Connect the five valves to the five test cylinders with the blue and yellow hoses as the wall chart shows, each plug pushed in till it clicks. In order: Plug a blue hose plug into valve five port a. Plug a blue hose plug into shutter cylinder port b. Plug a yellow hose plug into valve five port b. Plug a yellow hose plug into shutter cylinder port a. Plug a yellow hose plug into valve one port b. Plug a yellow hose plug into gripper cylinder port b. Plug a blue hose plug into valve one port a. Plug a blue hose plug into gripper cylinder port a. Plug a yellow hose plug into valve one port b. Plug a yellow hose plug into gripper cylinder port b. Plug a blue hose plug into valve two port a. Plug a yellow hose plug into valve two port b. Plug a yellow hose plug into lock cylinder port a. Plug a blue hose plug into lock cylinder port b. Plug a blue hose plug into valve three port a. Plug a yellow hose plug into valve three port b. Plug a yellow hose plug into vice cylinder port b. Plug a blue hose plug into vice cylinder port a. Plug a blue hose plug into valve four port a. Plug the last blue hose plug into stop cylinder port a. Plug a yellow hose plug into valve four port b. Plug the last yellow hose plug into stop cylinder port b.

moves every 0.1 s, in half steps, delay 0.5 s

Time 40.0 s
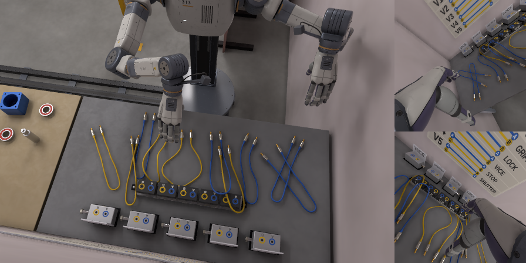C567 R476735354500600500486500401096t515488623i521606624m504606625r487607622l472604602e422733417 L588717379500600500514500599096t515512623i521394624m504394625r487393622l472396602e628730444

hold
Rm500498500
Ri498500500m500481499r500489501l500498501
Ri496500500m500456485r500458494l502476507
Ri495500500m502446462r502437467l506446496
Rm502461457r503451448l507440468
Ri498500500m502484470l504463455
Rl501490466
Rm500499494l500500487
Rm500500496r500501495l501501495
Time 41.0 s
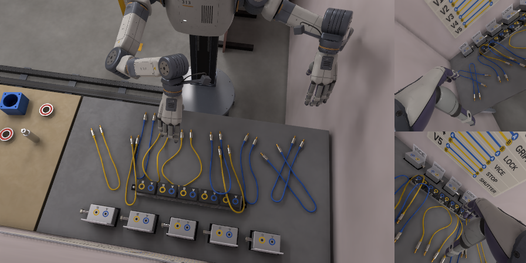C567 R476735354500600500486500401085t515488623i518605624m504570616r487575619l473588608e422733417 L588717379500600500514500599096t515512623i521394624m504394625r487393622l472396602e628730444

R500494500l501501497 L500494500
R500480500e500480500 L500480500e500482498
R500462500e500464500 L500462500e498464498
R500450500e500452500 L500450500e500452498
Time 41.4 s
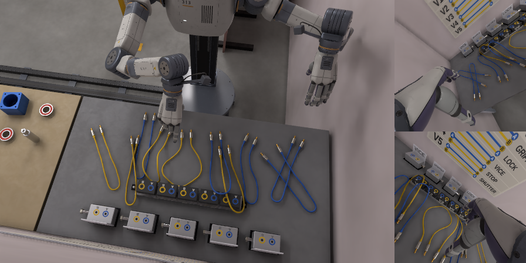C567 R476735354500600500486500401072t515488623i515605624m506544578r490539571l478538564e422733417 L588717379500600500514500599096t515512623i521394624m504394625r487393622l472396602e628730444

R500450502e502454500 L500450502e498456494
R500456500e500456500 L500456500e498458498
R500468500e498462502 L500468498e504458508
R500484500 L500484500e506472512
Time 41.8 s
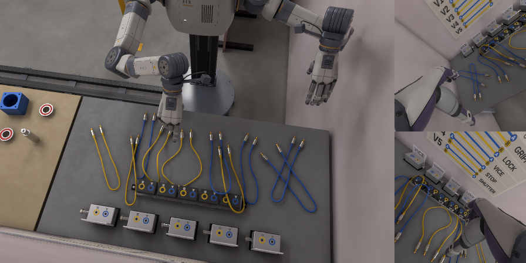C567 R476732354500600500486500401072t515488623i515606624m506544575r490540566l479539560e422732417 L588714379500600500514500599096t515512623i521394624m504394625r487393622l472396602e628729443

hold
hold
hold
R500500498
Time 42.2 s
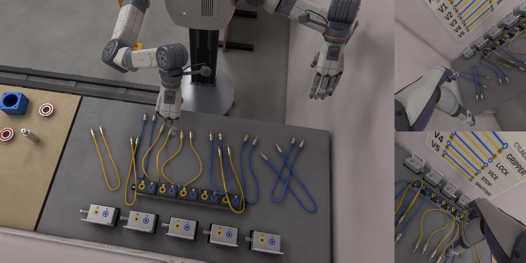C567 R476722354500600500486500401072t515488623i515606624m506544575r490540566l479539560e422722416 L588704379500600500514500599096t515512623i521394624m504394625r487393622l472396602e627720443

R498500502t500505501i500495501
R480504516500496500500t500512502i500489502e464500510
R458510532500490498500t500514501i500487501e434504520
R436516546502484496500t500511498i500487494e406508534
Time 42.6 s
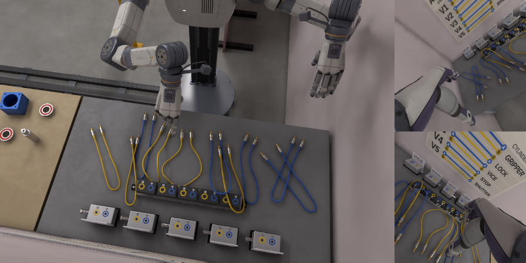C567 R476721354500600500486500401072t515488623i515606624m506544575r490540566l479539560e422720417 L588703379500600500514500599096t515512623i521394624m504394625r487393622l472396602e628716444

R424520554502480494500t500510492i500489489e396514546
R416520560504476494500t500512484i500488483e398524556
R414522564504472494500t501510485i501490488e402534566
R414524564504470494500t501511490i501490494e404534576
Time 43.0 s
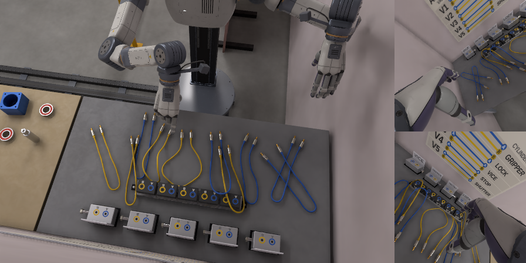C567 R474722356500600500488500401059t515496625i515597625m506544575r490540566l479539560e420719417 L588703379500600500514500599096t515512623i521394624m504394625r487393622l472396602e628716444

R414524564504468494500t501511496i501490499e408530584
R414522562504466492500t501510499i501495500e420528588
R414522562504466492500t501507499i501495500
R414522562504466492500t499498499i500497499m500500499l500500499
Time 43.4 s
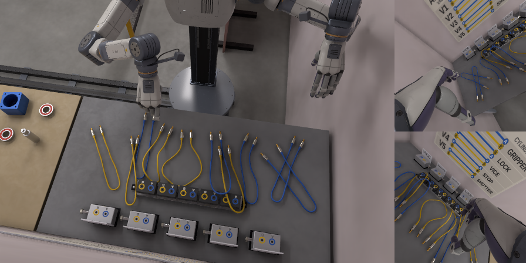C567 R458726367503600502503501400033t516513613i516579611m506544575r490540566l479539560e400723426 L588703379500600500514500599096t515512623i521394624m504394625r487393622l472396602e628716444

R414522564504466494500t500503498i502491496m500500497r500500497l500500498
R414522562504464494500t500501500i500499500m501500500r499500500l500500499
R414522562504464492500m500500501r500500501e458506594
R414524562506466492500t501503499i500498500m500500501r500500501e466504590
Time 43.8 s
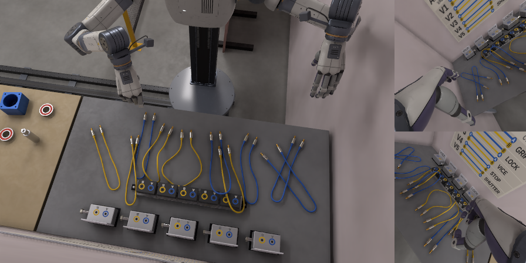C567 R441731380507600505526503403016t517525607i517569608m506544574r490540566l479539560e381729443 L588703379500600500514500599096t515512623i521394624m504394625r487393622l472396602e628716444

R416524562506468492500t501510497i502490496m500500497r500500497l500501498
R412524562506476490500t500500501i500501501m500500501r500500501l500500501
R414522562506486488500i499505502r500500501
R424520554506498486500m500500502 L500500500
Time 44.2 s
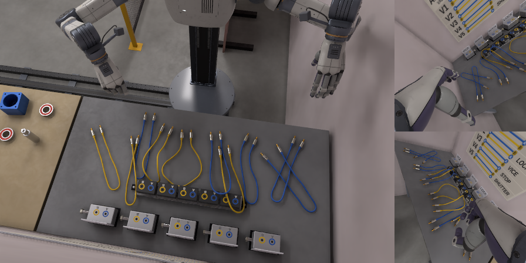C567 R423735394510599509549503413011t517528606i518564607m507544573r490540565l479539559e368732464 L588703379500600500514500599096t515512623i521394624m504394625r487393622l472396602e628716445

R440516544506504486500
R446514538506508488500e492468564
R446514538506508488500e502506548
R444518540506508488500
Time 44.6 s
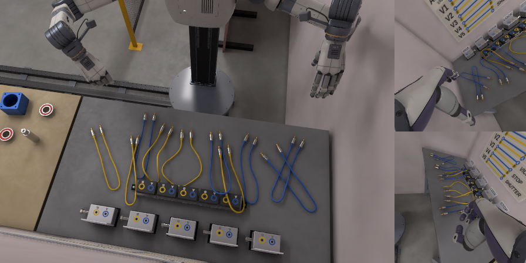C567 R406740407515598515565501424006t518532605i519561607m506543573r490540565l479539559e361731483 L588703379500600500514500599096t515512623i521394624m504394625r487393622l472396602e628716444

R450516536506506490500
R460512530506504494500
R478506518
hold
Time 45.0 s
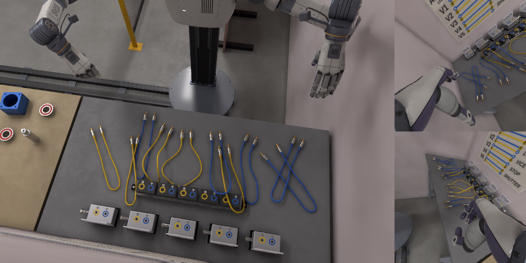C567 R394743416524595517563498422011t517528607i518565608m506544574r490540566l478539560e358722500 L588703379500600500514500599096t515512623i521394624m504394625r487393622l472396602e628716444

hold
R500502500500500500500
hold
hold
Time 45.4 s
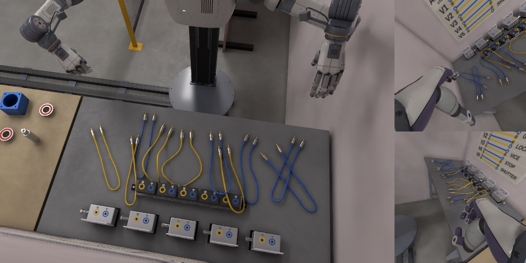C567 R385746423532593519560496420011t517528607i518565608m506544574r490540566l478539560e360730507 L588703379500600500514500599096t515512623i521394624m504394625r487393622l472396602e628716444

hold
L498500496500502500500
L490502486496504500500
L476502472492510500500e492502486
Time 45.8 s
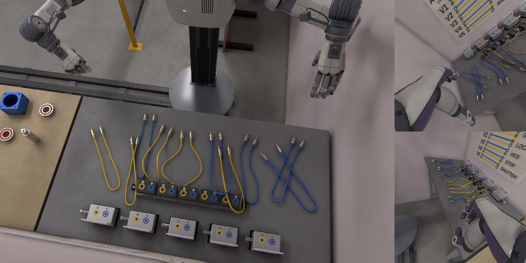C567 R384746423531593519560496420011t517528607i518565608m506544574r490540566l478539560e360731507 L588703379500600500514500599096t515512623i521394624m504394625r487393622l472396602e628716444

L460504458490516500500e486502476
L444504446486520500500e482504470
L428504434480526500500e476506462
L412502426476530500500e472504458
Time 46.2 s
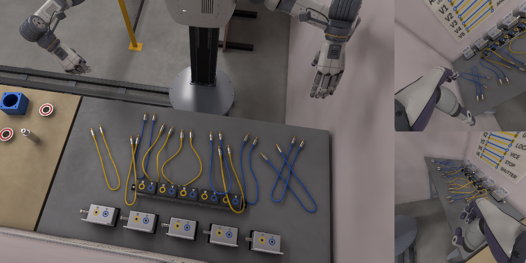C567 R384746423531593519560496420011t517528607i518565608m506544574r490540566l478539560e360731507 L588703379500600500514500599096t515512623i521394624m504394625r487393622l472396602e628716444

L394500420472534498500e462504448
L374496416466538496500e454498442
L356492418460542492500e450492440
R500500500 L338486424456546490500e444486438
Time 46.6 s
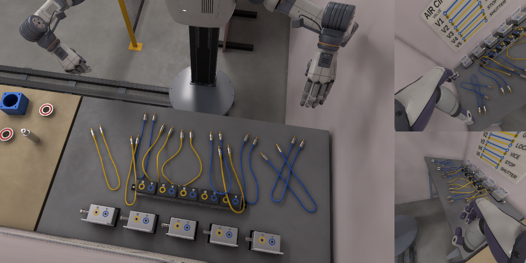C567 R384746423531593519560497420011t517528607i518565608m506544574r490540566l478539560e360731507 L579704369500600491526508596096t515512623i521394624m504394625r487393622l472396602e625717439

L320482436450550486500e432480434
L306476448444552484500e426474436
L294476466440554482500e422468440
L290476488436556480500e420458446
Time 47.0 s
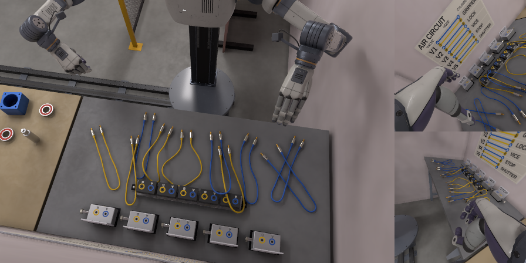C567 R384746423531593519560497420011t517528607i518565608m506544574r490540566l478539560e360731507 L556703352497596472549526583096t515512623i521394624m504394625r487393622l472396602e617717428

Re500500502 L288478510434556478500e416450452
L290484530430558476500e416444460
L298494548428558476500e410442466
L314502564428558476500e414438476
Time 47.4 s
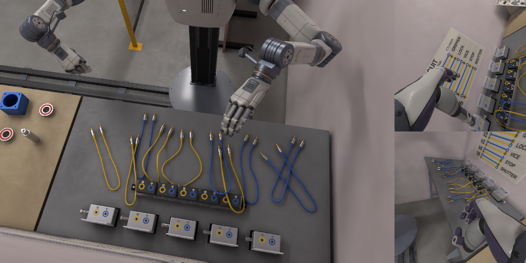C567 R384746423531593520560497420011t517528607i518565608m506544574r490540566l478539560e360731507 L519699338492581442577542548096t515512623i521394624m504394625r487393622l472396602e604713415

L328512580430560474500e416436484
L348524588432558474500e414438490
L372534590436556476500
L396544588440554476500
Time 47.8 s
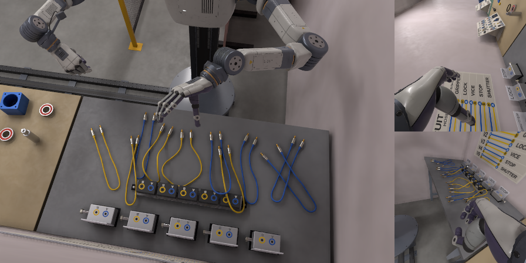C567 R384746423531593520560497420011t517528607i518565608m506544574r490540566l478539560e360731507 L476694340475551418593537495096t515512623i521394624m504394625r487393622l472396602e586703405

L418550582446550476500
L438552574452546478500
L454550564460542480500
L468546552466536482500e452460516
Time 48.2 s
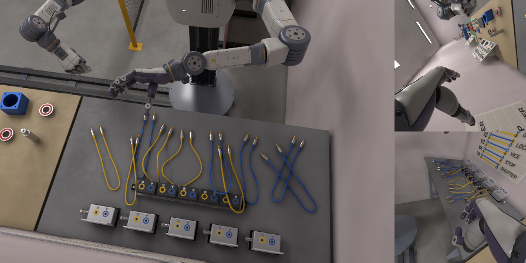C567 R384746423531593519560497420011t517528607i518565608m506544574r490540566l478539560e360731507 L441696356447516417585506447096t515512623i521394624m504394625r487393622l472396602e568690401

L480540542472530484500e460464516
L488532532480524488500e470472514
L494522520486516492500e478482510
L496514512492510494500
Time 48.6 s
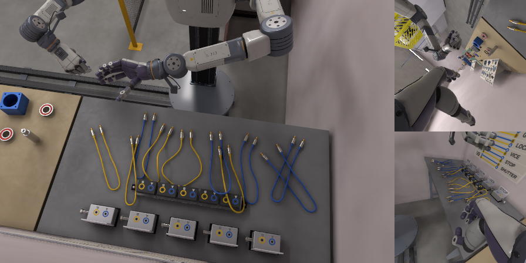C567 R384746423531593519560497420011t517528607i518565608m506544574r490540566l478539560e360731507 L424705373422499437560469426096t515512623i521394624m504394625r487393622l472396602e555680402

hold
hold
hold
hold
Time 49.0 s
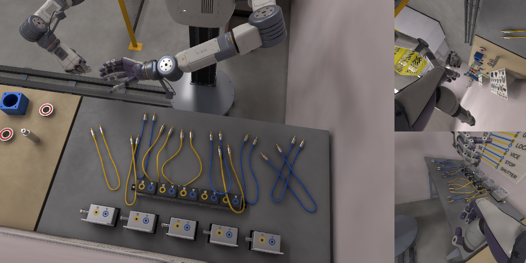C567 R384746423531593519560497420011t517528607i518565608m506544574r490540566l478539560e360731507 L419713382411497455541450423096t515512623i521394624m504394625r487393622l472396602e547673405

B500500505
B500500514
B500500525
B500501535
B500501545
B500501554
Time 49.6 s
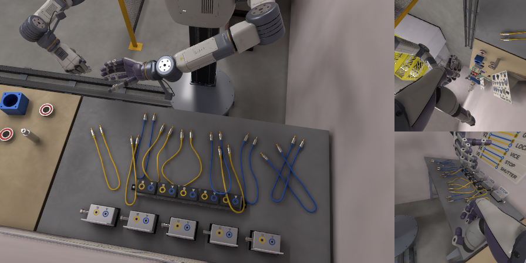C567 R384746423531593519560496420011t517528607i518565608m506544574r490540566l478539560e360731507 L419714383410498457537448423096t515512623i521394624m504394625r487393622l472396602e545671406

B500501562
B500501568
B500501575
B501501578
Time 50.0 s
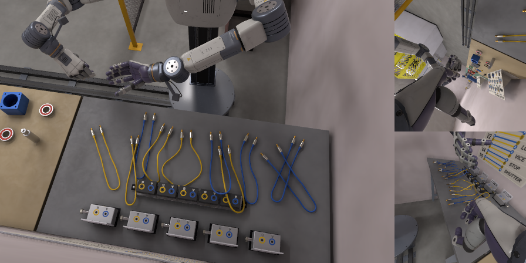C567 R390746416530593521565496424011t517528607i518565608m506544574r490540566l478539560e361731498 L427714378412498452542448426096t515512623i521394624m504394625r487393622l472396602e551671409

L502500501 B501501582
B500502585
B500502586
B501501584
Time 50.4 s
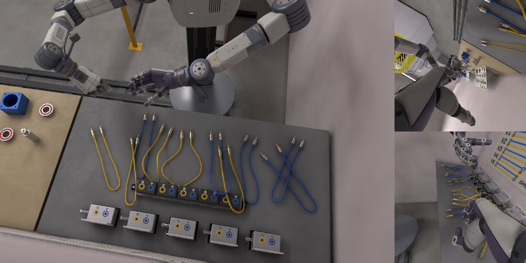C567 R408746399526593526577497436011t517528607i518565608m506544574r490540566l478539560e365731475 L451714368422498437554448434096t515512623i521394624m504394625r487393622l472396602e568671419

B501501583
B501501580
B501501574
B501501569
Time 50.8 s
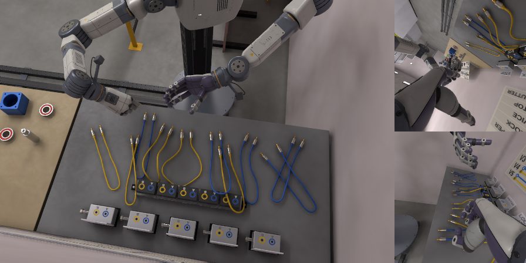C567 R436746380519593532589497455011t517528607i518565608m506544574r490540566l478539560e377731444 L485714360439498421568448448096t515512623i521394624m504394625r487393622l472396602e587671437

B500501561
B500501555
B501500545
B501500535
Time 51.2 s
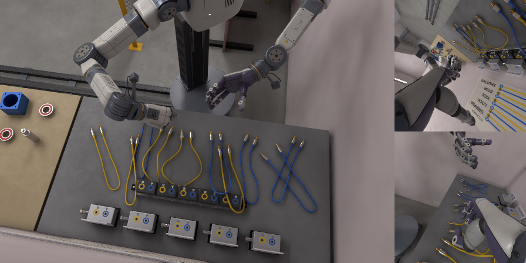C567 R469746368511593535597497478011t517528607i518565608m506544574r490540566l478539560e396730417 L521714360459498409578448466096t515512623i521394624m504394625r487393622l472396602e602671459

B500500525
B500500515
hold
hold
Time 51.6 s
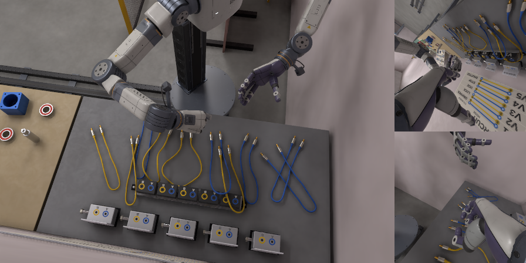C567 R495746365504593537600497496011t517528607i518565608m506544574r490540566l478539560e415731399 L548714367476498403583448481096t515512623i521394624m504394625r487393622l472396602e609671478

hold
hold
hold
hold
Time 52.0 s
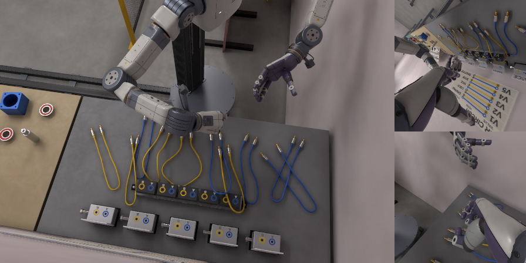C567 R506746364502593537600497504011t517528607i518565608m506544574r490540566l478539560e424731392 L559714370484498401584448487096t515512623i521394624m504394625r487393622l472396602e611671487

E495500
E476500
E446501
E410501
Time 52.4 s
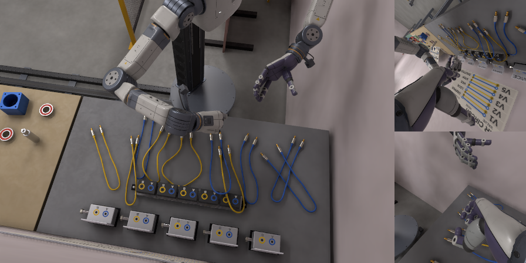C567 R506746364502593537600496504011t517528607i518565608m506544574r490540566l478539560e424731392 L559714370484498401584448487096t515512623i521394624m504394625r487393622l472396602e611671487

E380502
E360502
E354503
E363502
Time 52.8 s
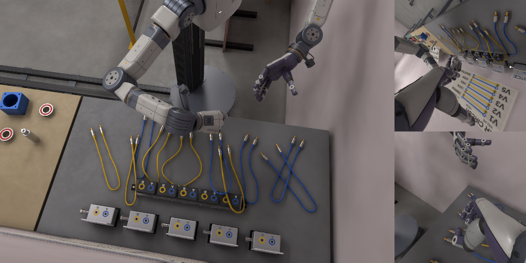C567 R506746365502593537600497504011t517528607i518565608m506544574r490540566l478539560e424731392 L559714370484498401584448487096t515512623i521394624m504394625r487393622l472396602e611671487

E385502
E418501
hold
hold
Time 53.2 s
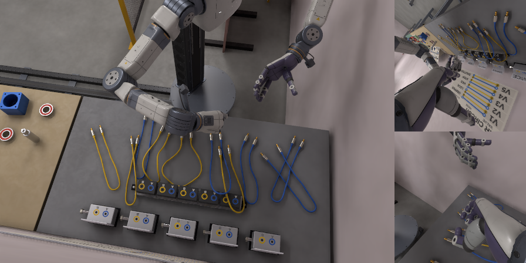C567 R506746364502593537600497504011t517528607i518565608m506544574r490540566l478539560e424731392 L559714370484498401584448487096t515512623i521394624m504394625r487393622l472396602e611671487

hold
hold
hold
hold
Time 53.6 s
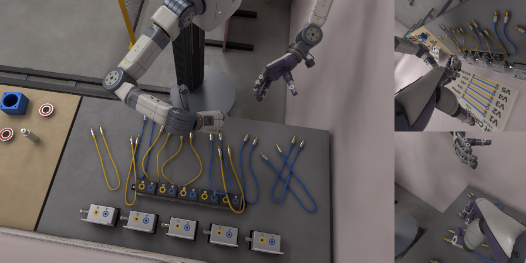C567 R506746364502593537600496504011t517528607i518565608m506544574r490540566l478539560e424731392 L559714370484498401584448487096t515512623i521394624m504394625r487393622l472396602e611671487

hold
R500518494
R499538488
R501562482
R500576476
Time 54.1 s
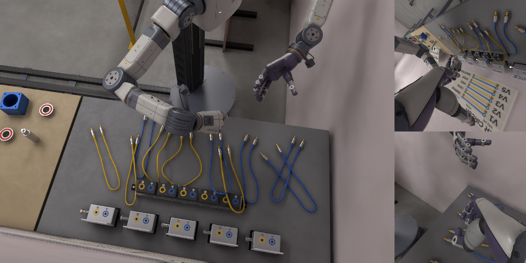C567 R506746364502593537600496504011t517528607i518565608m506544574r490540566l478539560e424731392 L559714370484498401584448487096t515512623i521394624m504394625r487393622l472396602e611671487

R500594474
R500604474
R500602478500498500500
R501592484e514530505
R501580492
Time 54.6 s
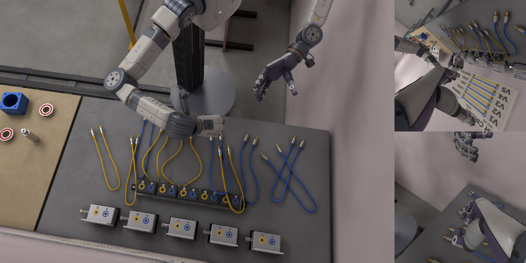C567 R506753362502593537600497504011t517528607i518565608m506544574r490540566l479539560e424733393 L559714370484498401584448487096t515512623i521394624m504394625r487393622l472396602e611671487

R500566498
R500550504498500500500
R500534506
R500520504
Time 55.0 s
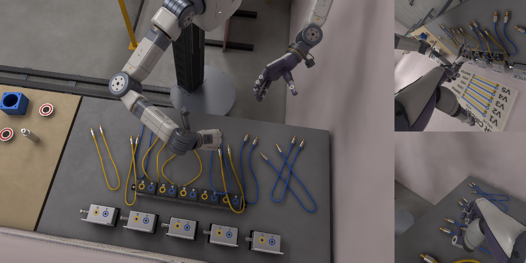C567 R506773357502593538600496504011t517528607i518565608m506544574r490540566l479539560e427740394 L559714370484498401584448487096t515512623i521394624m504394625r487393622l472396602e611671487

hold
hold
hold
R503510514494500500500t500502499i500499499
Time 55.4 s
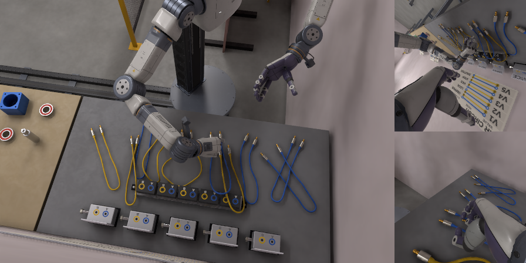C567 R507786356502593538600496505011t517528607i518565608m506544574r490540566l479539560e429745396 L559714370484498401584448487096t515512623i521394624m504394625r487393622l472396602e611671487

R508522525490500499500t500505498i500496498m500500498r500500498l500500498
R508534531488500499500t500502499i500499500m500500499r500500499l501500500
R508536525490500499500t501504499i501496499m500500498r500500498l501500498
R503532518494500500500t501506498i501494498m500500497r500500497l501500497
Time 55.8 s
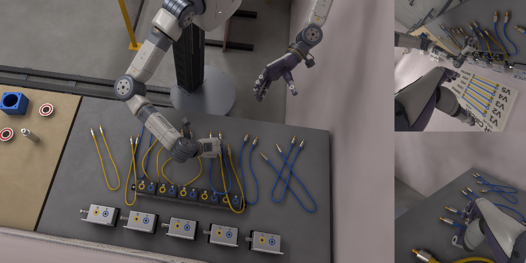C567 R507789357501593537600497505011t517528607i518565608m506544574r490540566l479539560e429747396 L559714370484498401584448487096t515512623i521394624m504394625r487393622l472396602e611671487

R501522510t500499500i500500501m500500501r500500501l500500501
R500512504t499496501i499504502l500500502
Rt499495502i499504502
R500504502t499495503
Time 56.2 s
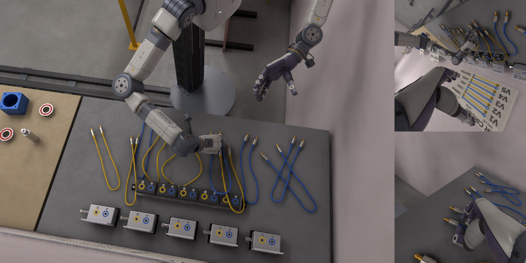C567 R508794362502595531600496505007t517532605i518563607m507543573r490540565l479539559e427748399 L559714370484498401584448487096t515512623i521394624m504394625r487393622l472396602e612671487

Rt500501503i500496501
Rt500502502
Ri500495500
Ri500499500
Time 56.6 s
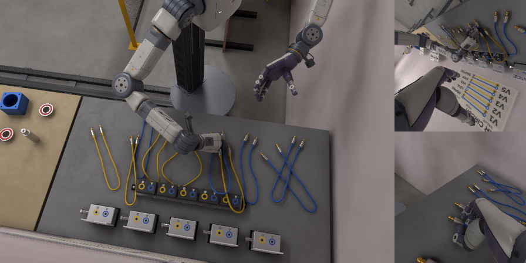C567 R508798363502596529600497505005t518533604i518563607m507543573r490540565l479539559e426750402 L559714370484498401584448487096t515512623i521394624m504394625r487393622l472396602e612671487

Rt500503499i501495497m500500499r500500499l500500499
R500504502t501509496i502489494m500500497r500500497l500500498
R500502502t502513493i503486491l501500497
R500496500i503487493m500500497r500500497
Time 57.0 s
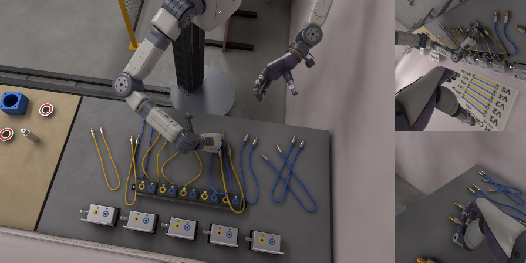C567 R508798363502596529600497505003t517534606i518560608m507543574r490540566l479539559e426750401 L559714371484498401584448487096t515512623i521394624m504394625r487393622l472396602e612671487

R500488500t502514494i503487493m500500497r500500497l501501497
R500478500t501509496i502490496m500500497r500500497
R500474500t500505498i501494498m500500497r500500497l500500498
R500482500m500500497r500501497l500500498
